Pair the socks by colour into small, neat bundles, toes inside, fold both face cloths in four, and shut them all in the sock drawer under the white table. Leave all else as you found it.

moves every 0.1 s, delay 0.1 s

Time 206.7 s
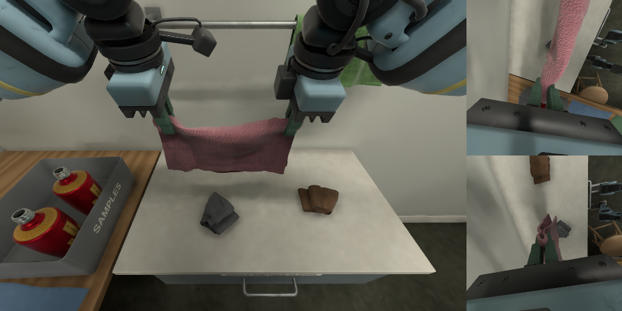C544 R529551317499597524503524403006e600527294 L473551315499597524503524403011e405531289 E500545

R500519499e497528508 L500519499501500501500e500520506
R500519499501500500500e497527507 L500519499e500519504
R500517499e497524506 L500517499e500517504
R500514499e497520505 L501513499e499514502
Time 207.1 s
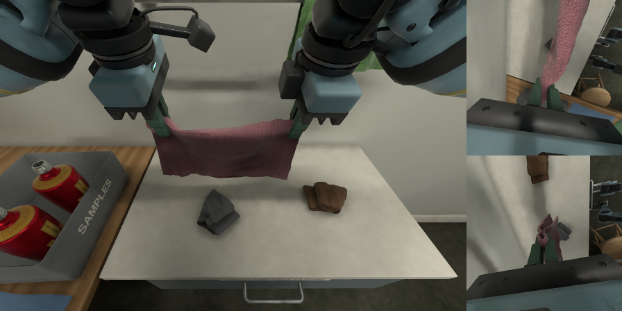C544 R529549312499597525503525403006e599528293 L473548310498597525503525403011e406530287 E500545

R500512500e496520505 L501512499501500500500e500514502
R500507499e496516504 L500508499e499511502
R500501499500500500500 L500501500
L500499500
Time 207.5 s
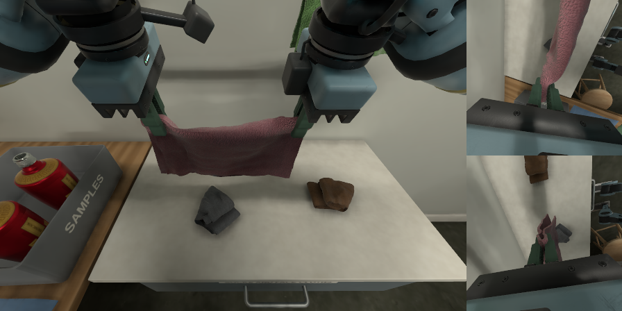C545 R529545309499597525503525403006e598528292 L474545307499597526503526404011e406527285 E500545

hold
hold
R500501501500500500500
hold
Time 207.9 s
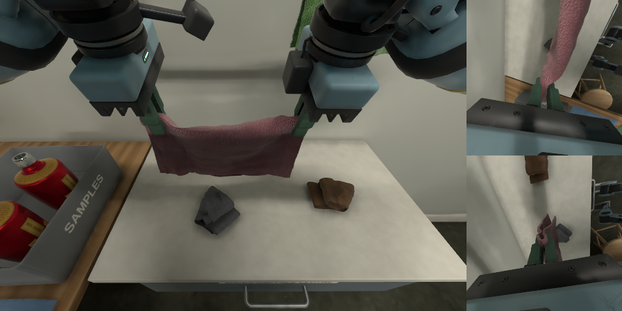C544 R529545309499597526503526403006e598528292 L474544307499597526503526404011e406527285 E500545

B500499500
B498496500
B496490500
B494484500
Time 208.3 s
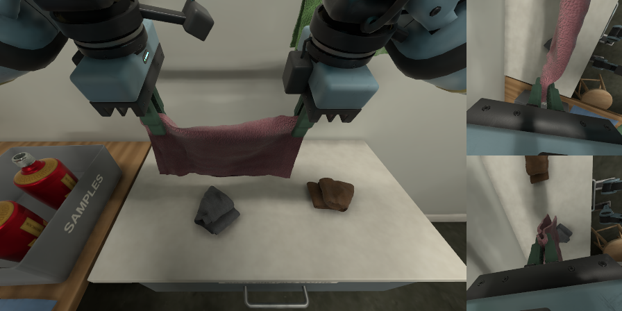C545 R529545309499597526503526403006e598528292 L474545307499597526503526403011e406527285 E500545

B493479500
B491474500
B489470500
B488467501
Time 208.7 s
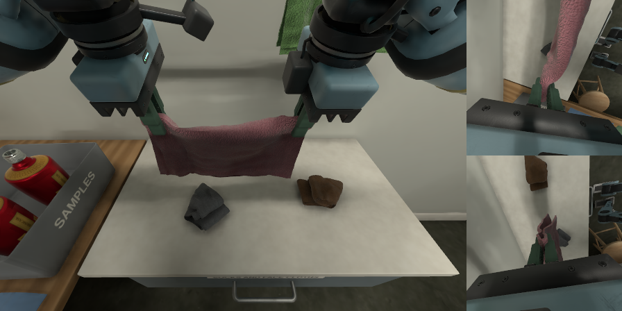C544 R529545309499597526503526403006e598528292 L474545307499597526503526403011e406527285 E500545

B488465501
B487464500
B487465500
B487466500
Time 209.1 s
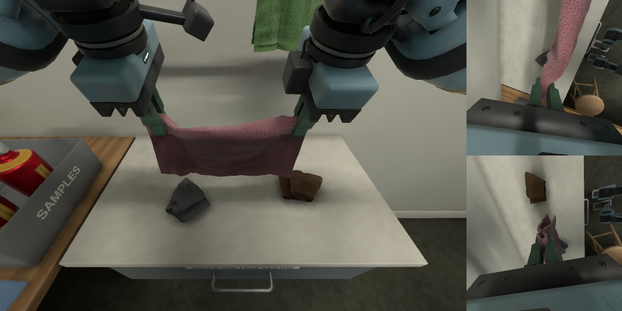C544 R529545309499597526503526403006e598528292 L474545307499597526503526404011e406527285 E500545

B488468500
B490470500
B491473500
B492478500
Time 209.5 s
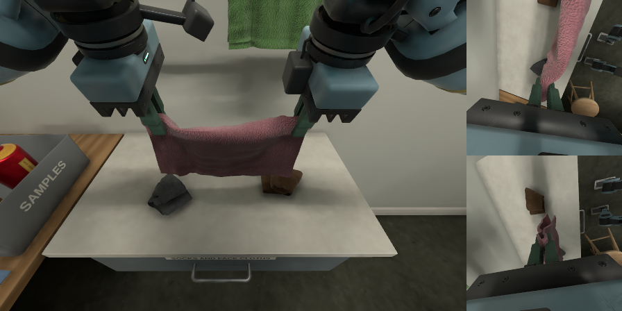C544 R529545309499597526503526403006e598528292 L474545307498597526503526404011e406527285 E500545

B494484500
B496489500
hold
hold
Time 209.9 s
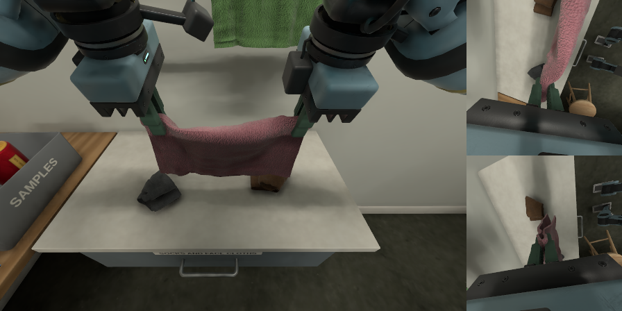C544 R529545309499597526503526403006e598528292 L473544307498597526503526404011e406527285 E500545

hold
hold
hold
hold
